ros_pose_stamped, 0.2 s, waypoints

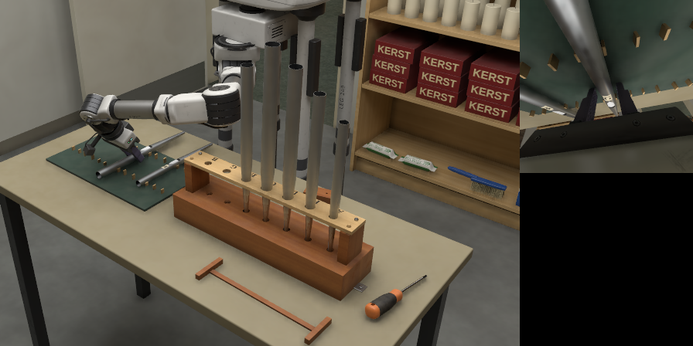R 547 -133 26, -53 0 -85, -1 -100 0, 36. Base. Camera 1604 1139 933, -68 -52 -51, -62 79 1
pose: {position: {x: 0.5472, y: -0.1331, z: 0.0261}, orientation: {x: 0.961, y: -0.003, z: -0.276, w: 0.001}}
gripper: {position: 0.0355}
base: {forward: 0.0000, left: 0.0000, turn_left: 0.000}

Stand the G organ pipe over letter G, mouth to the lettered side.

pose: {position: {x: 0.5473, y: -0.1331, z: 0.0263}, orientation: {x: 0.961, y: -0.003, z: -0.275, w: 0.001}}
gripper: {position: 0.0165}
base: {forward: 0.0000, left: 0.0002, turn_left: 0.000}
